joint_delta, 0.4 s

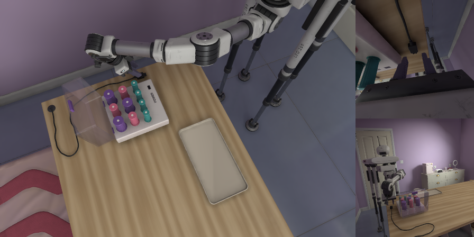R joints -4 106 106 61 54 110 -31, 729 -234 55, -45 22 -87, -42 -91 -1, 37. Torso joints 553. Base. Camera 1021 330 959, -27 -29 -92, -73 68 0

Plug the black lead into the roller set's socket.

R499478520510511468504500 B500500500
